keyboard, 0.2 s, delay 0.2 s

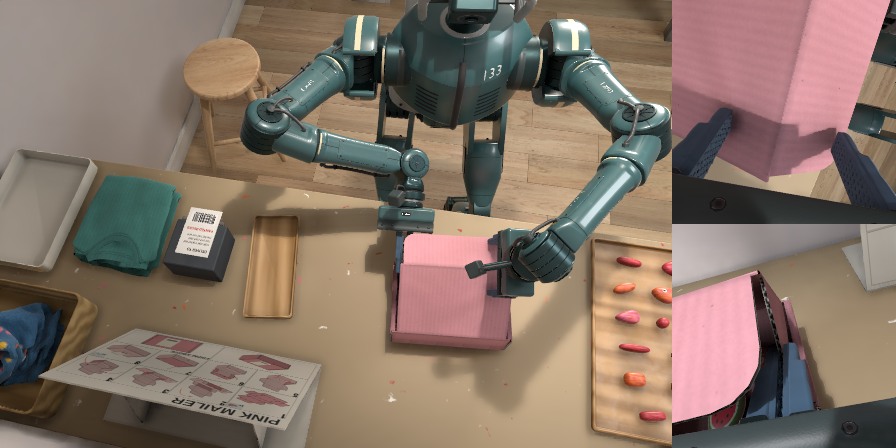R 64 999 389, -11 40 -91, -99 4 14, 2. L 231 936 361, -14 94 30, 8 -29 95, 85. Base. Camera 1114, -6 90 44, 100 7 0

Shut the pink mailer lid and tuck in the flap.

R> z11 L> x1
